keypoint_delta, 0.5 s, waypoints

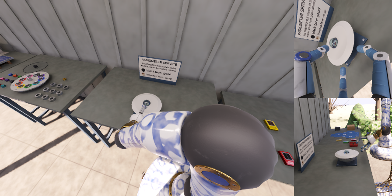R -19 536 345, 26 57 78, -22 82 -53, 80, tips 0 -48 147, 41 24 147, -42 24 147. Base. Head 17 48. Camera 673, 0 74 67, 100 0 0

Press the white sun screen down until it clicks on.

R543422607484642417443541343t500499500i500500500m500500500 B500500500 E499500
